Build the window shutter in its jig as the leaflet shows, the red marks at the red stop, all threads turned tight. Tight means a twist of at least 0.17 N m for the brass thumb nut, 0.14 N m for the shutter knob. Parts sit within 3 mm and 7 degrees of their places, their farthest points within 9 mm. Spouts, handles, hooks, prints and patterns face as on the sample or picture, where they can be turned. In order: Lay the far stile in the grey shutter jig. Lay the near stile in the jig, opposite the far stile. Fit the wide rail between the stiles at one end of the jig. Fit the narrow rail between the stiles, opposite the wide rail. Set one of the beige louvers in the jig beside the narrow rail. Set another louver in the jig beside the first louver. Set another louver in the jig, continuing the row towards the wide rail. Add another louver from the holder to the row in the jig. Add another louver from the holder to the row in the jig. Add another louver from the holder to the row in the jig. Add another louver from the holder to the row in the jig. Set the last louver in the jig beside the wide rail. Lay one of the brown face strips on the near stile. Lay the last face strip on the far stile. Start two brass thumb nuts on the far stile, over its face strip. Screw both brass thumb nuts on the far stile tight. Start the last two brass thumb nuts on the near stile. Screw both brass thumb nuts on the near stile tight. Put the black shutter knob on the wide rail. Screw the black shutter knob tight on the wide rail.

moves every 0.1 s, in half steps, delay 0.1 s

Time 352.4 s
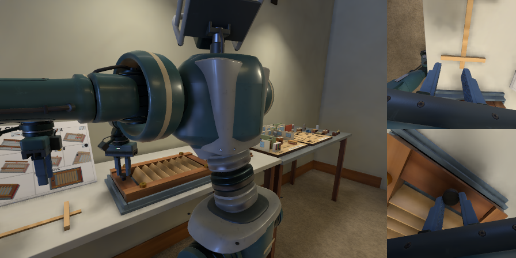C511 R432581417501600501402501520027e491520463 L399562368500600500458500591037e411505294

R491502492499606504500
R492502494497606505500
R492504494497606505500
R491504497499606502500e505522496
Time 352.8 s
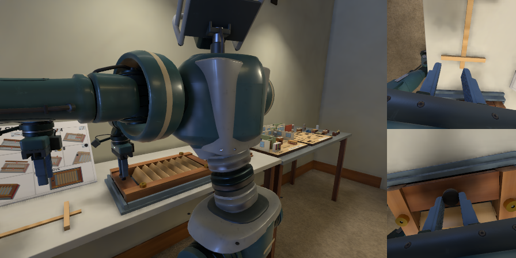C511 R432580417501600501444500583027e491522463 L399562368500600500458500591037e412505294

R491504499499608502500
R491506499499608502500
R492506500499608504500
R490506501499608504500
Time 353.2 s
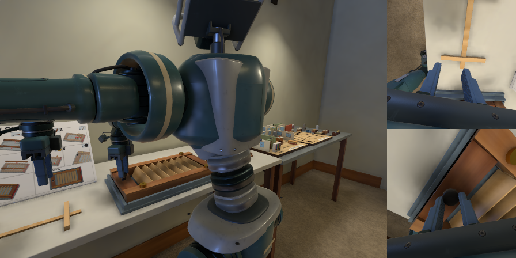C511 R432580416501600501518499598027e491525462 L399562368500600500458500591037e412505294

R490506503499608502500
R492506502499608502500
R496506501501610502500
R499506498501610502500e505528490
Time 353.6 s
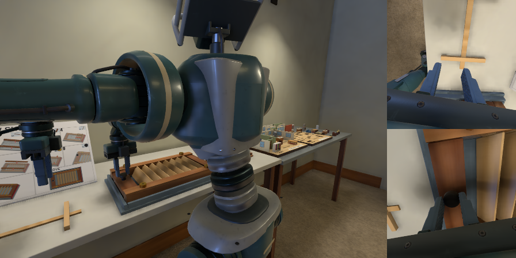C511 R431580417500600500581500559028e492528461 L399562368500600500458501591037e411505294

R499506498500610500500
R499508498500608500500
R498508499500604500500
R498508501501568502500
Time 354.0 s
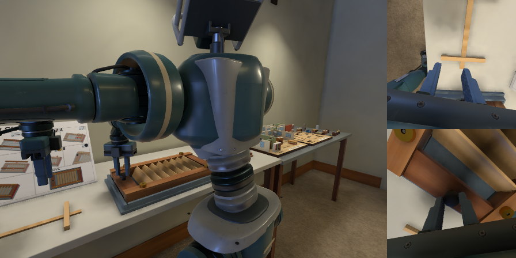C511 R431580416500600500599500485027e493533460 L399562368500600500458500591037e411505294

R499508502
R501508502500508500500
hold
hold
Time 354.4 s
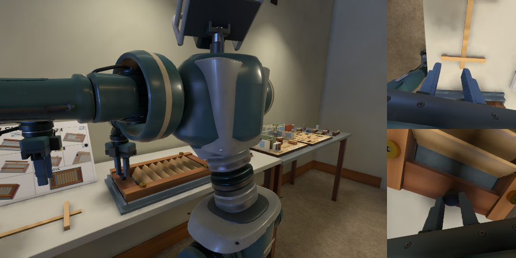C511 R431580416499600500594501466027e493535459 L399562368500600500458500591037e411505294

R501508502500522500500
R501508502500540500500
R501508502500532500500
hold
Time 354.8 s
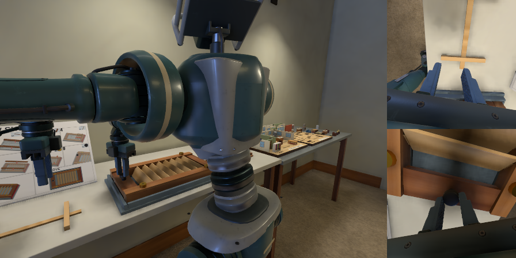C511 R431580416499600500586501450027e493536459 L399562368500600500458500591037e411505294

hold
R501508502501502498515
hold
R498504501500502500500
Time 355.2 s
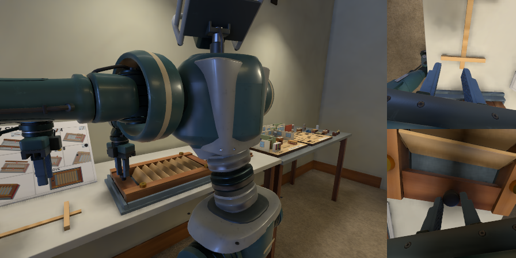C511 R431581416500600500586500449040e493536458 L399562368500600500458501591037e411505294

hold
R500496500
R500484500
R500466500498498501500
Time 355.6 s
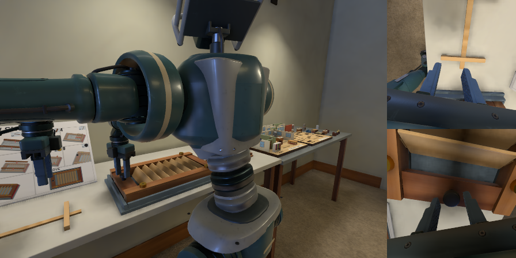C511 R431579416499600500585500448042e493536458 L399562368500600500458500591037e411505294

R505450503499496502500
R516446512500496500500
R538458530500496500500
R561474548500494500500e543488566
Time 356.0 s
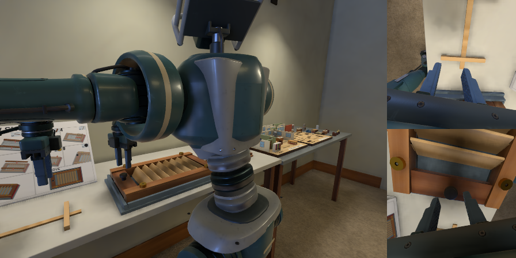C511 R434570418499600499587501450042e493533461 L399562368500600500458500591037e411505294

R578486562500492500500e562476586
R586490568500490500500e573470589
R588494569499490498500
R588496569499490498500
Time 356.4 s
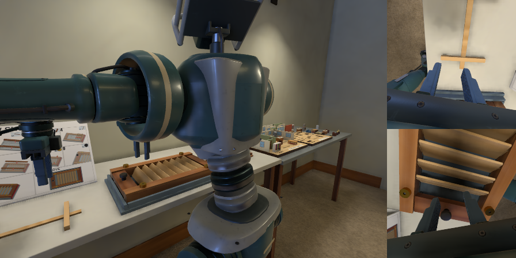C511 R452567433498600500590501456042e510528481 L399562368500600500458500591037e412505294

R588494569501490498500e593474566
R588494569501490498500e598464562
R586494568500490500500
R588496569499490498500
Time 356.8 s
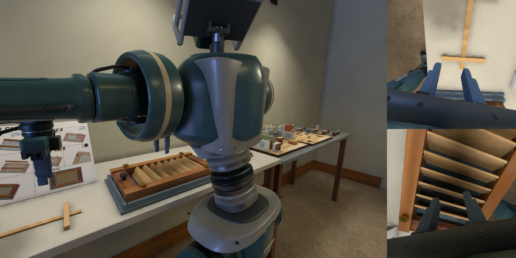C511 R471566448498600500593502463042e531524493 L399562368501600500458501591037e412505294

R588494569499490498500
R588494567499490498500
R588494569500490500500
R586494568502490499500
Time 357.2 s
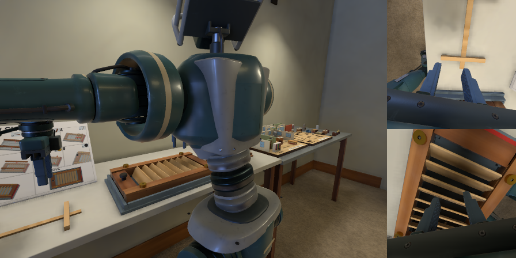C511 R487565461499600500595501469042e549521498 L399562368500600500458500591037e412505294

R586494568502490499500
R588494567499490498500
R588494569499490498500
R588494567500490500500
